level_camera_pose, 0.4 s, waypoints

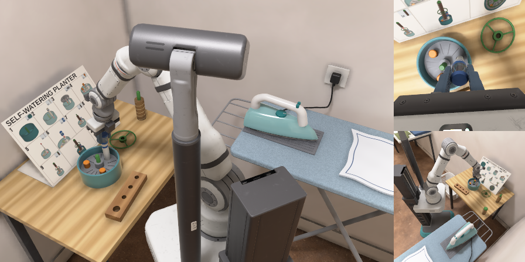R -354 950 1019, -18 97 15, 64 0 77, 30. Base. Camera 1107, -1 67 74, 100 1 0
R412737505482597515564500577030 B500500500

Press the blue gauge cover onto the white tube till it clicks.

R412739505482597515564500577000
